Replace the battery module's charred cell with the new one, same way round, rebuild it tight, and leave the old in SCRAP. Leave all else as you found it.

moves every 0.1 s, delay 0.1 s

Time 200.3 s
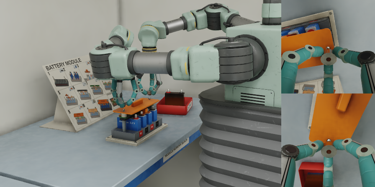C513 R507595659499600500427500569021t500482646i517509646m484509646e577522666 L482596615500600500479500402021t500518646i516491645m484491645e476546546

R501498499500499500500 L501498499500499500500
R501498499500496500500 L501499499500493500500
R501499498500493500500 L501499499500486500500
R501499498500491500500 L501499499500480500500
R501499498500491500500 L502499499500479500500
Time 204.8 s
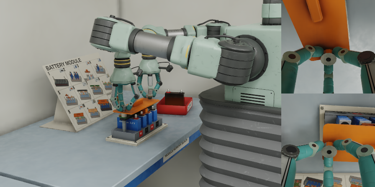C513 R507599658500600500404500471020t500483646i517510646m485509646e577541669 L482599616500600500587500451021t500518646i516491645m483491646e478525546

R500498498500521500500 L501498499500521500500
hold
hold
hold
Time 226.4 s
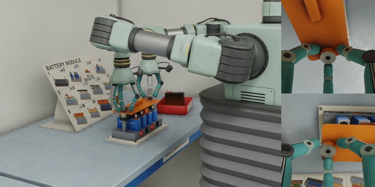C513 R507599658500600499427499432037t500474646i523513647m477513646e577536669 L482599615501600500600499495037t500526647i523487646m477487646e477526546

R501498499500436500500 L501499499500436500500
R501499499500436500500 L501499499500436501500
R500498499501436500500 L501498499499436501500
R501499499501436501500 L501499499499436500500
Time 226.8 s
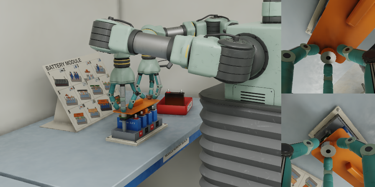C513 R507599658500600499498499400037t500473646i523513647m477513646e577533668 L482599615500600500573500568037t500527647i523486646m477486646e477528546

R501498499500436501500 L501499499500436500500
R502499499500436500500 L501499498500436500500e499512502
R501499499500436500500 L501498499500436501500
R501499499501436500500 L501499499500436500500
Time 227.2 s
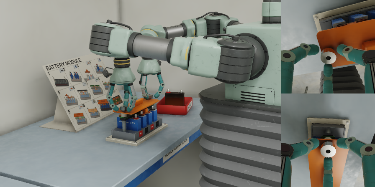C513 R507599658500600499571500429037t500473646i523513647m477514646e577530668 L482599615501600500503500600037t500527647i523486646m477486646e476531545

R500498499500436500500 L501499499500435500500
R501498499500436500500 L501499498500436500500
R501498499500436501500 L501498499499436500500
R501498499500436501500 L501499499499436500500e500515502
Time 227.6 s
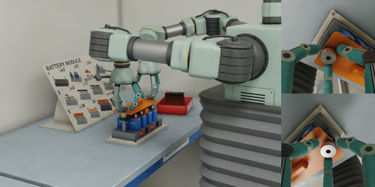C513 R507599658500600499600500501037t500473646i523513647m477514646e576528667 L482599615501600500430500572037t500527647i523486646m477486646e476534545

R501499499500435501500 L501499499499436500500
R501499499501435500500 L501499499500436501500
R501499499501436500500 L501499499500436501500
R501498498501436500500 L501499499500436501500
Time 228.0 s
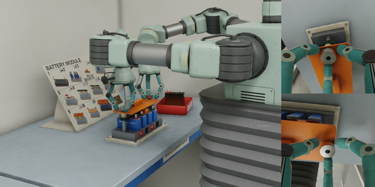C513 R507599658499600500568501573037t500473646i523513647m477514646e576525667 L482599615500600500400500500037t500527647i523486646m477486646e475539545

R501498499500436500500 L501499498500436500500
R501498498500436500500 L501499499500436500500
R501499499500436500500 L501499499500436500500
R501499499500436500500 L501498499499436500500
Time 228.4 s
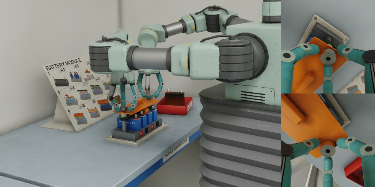C513 R507599658500600500496500600037t500473646i523513647m477514646e576524666 L482599615500600500431500428037t500527647i523486646m477486646e475543545

R501499499500436500500 L501499499499436500500
R501498499500436500500 L501499499500436500500
R501498499500441500500 L501499499500441500500
R501498499500460500500 L501498498500460500500
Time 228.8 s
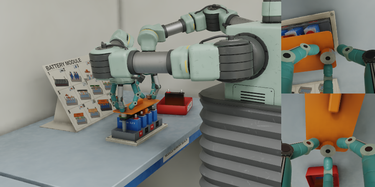C513 R507599658500600499421500562037t500473646i523513647m477514646e576522666 L482599615501600500510500400037t500527647i523486646m477486646e476548545

L501498499500481500500
L501499499
hold
R501499499500500500500
hold
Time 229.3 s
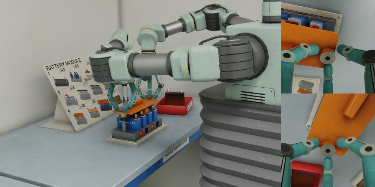C513 R507599658500600499416500554037t500473646i523513647m477514646e576522666 L482599615501600500519500402037t500527647i523486646m477486646e476549545

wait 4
L501499500
hold
hold
hold
Rt500504500i495498500m504498500 Lt500495500i496502500m504502500
Rt500511500i491495500m510494500 Lt500489500i491506500m510506500
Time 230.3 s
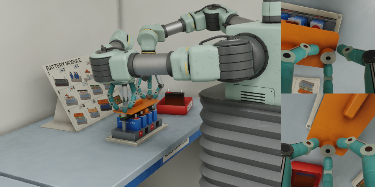C513 R507599658500600499416500554036t500474646i522513647m477513646e575522666 L482599615501600500519500402036t500525647i522487646m477487646e476549546

Rt500504500i498499499m503498500 Lt500496500i498502500m503502500
Rt500505498i492495496m508495497 Lt500494498i492505497m508505497
Rt500511494i484491491m515492491 Lt500488494i485509492m515509492
Rt500518491i477486486m522487486 Lt500481490i477513486m523513486
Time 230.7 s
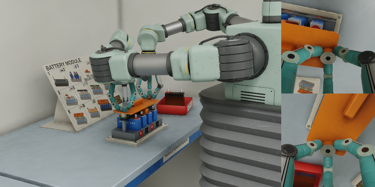C513 R507599658500600499416500554022t500480645i516509645m484510646e575522666 L482599615501600500519500402022t500519646i516491646m483490646e476549546

Lt500485492i482510489m518511489
Rm520488488 Lt500488494i486508492m514508492
Ri480488488
Rm519488488
R502498499500505500500 L501497499500505500500
R502498499500524500500 L501498499500524500500
R502498499500545500500 L501498499500545500500
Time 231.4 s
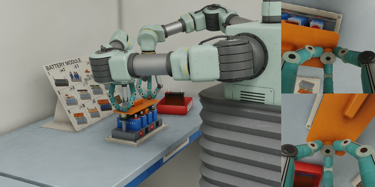C513 R507599658500600499418500557021t500481645i515509645m485509645e576522666 L482599615501600500515500401021t500519646i516491645m483491646e476548546

R502498499500560500500 L501498499501559500500
R502498499500564500500 L501498499501563500500e500491501
R502498499500564500500 L501498499501564500500t500487494i484511491m517509491
R501498499500564500500i480487487m518487488 L501498499500565500500t500485493i482512489m520510489
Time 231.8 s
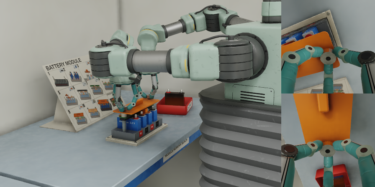C513 R507599658500600499485501599021t500481645i515509645m485510645e576524666 L482600615501600500439500421021t500519646i516491645m483491646e476544545

R501498499500564500500 L501498499500565500500t500483491i480513487m522511487
R501498499500565500500 L501498499500564500500
R501498498500564500500 L501498499501564500500
R501498498500564500500 L501498499501564500500
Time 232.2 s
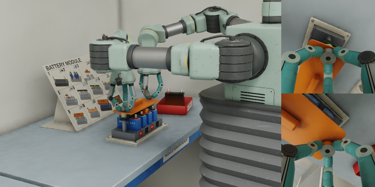C513 R507599658499600499552501585021t500481645i515509645m484509645e576525667 L482600615501600499402500479021t500518646i516491645m484491645e476539545

R501498499500564500500 L501497499501564500500
R501498499500564500500 L501498499500564500500
R501498499500564499500 L500498499500564500500
R501498499500564500500 L500498499500564500500
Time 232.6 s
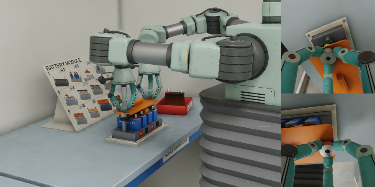C513 R507599658499600500597501522021t500481645i515509645m484509645e577527667 L482600615500600500417501555021t500518645i516491645m484491645e476535545

R500498499500565500500 L501498499501564500500
R500498499500565500500 L501498499501564500500
R500498500500565500500 L501498499501564500500
R501498500500564500500 L500498499500564500500
